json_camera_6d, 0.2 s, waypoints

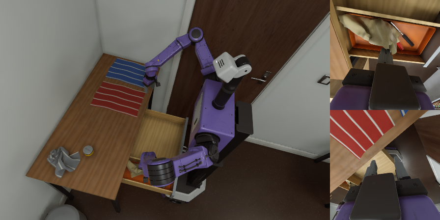R -115 -152 1410, -13 56 82, 66 -56 49, 51. L -116 380 1215, -13 56 82, 96 29 -4, 2. Base. Camera 1365, 14 -56 -82
{"right": {"position": [-0.115, -0.152, 1.410], "rotation": [-0.737, -0.608, 0.295, 0.663, -0.562, 0.495], "gripper": 0.051}, "left": {"position": [-0.116, 0.380, 1.215], "rotation": [0.259, -0.776, 0.575, 0.957, 0.288, -0.041], "gripper": 0.002}, "base": [0.000, 0.000, 0.000]}

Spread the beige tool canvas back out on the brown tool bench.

{"right": {"position": [-0.115, -0.152, 1.410], "rotation": [-0.737, -0.608, 0.295, 0.662, -0.562, 0.495], "gripper": 0.051}, "left": {"position": [-0.115, 0.369, 1.204], "rotation": [0.250, -0.778, 0.576, 0.959, 0.282, -0.036], "gripper": 0.003}, "base": [0.000, 0.000, 0.000]}
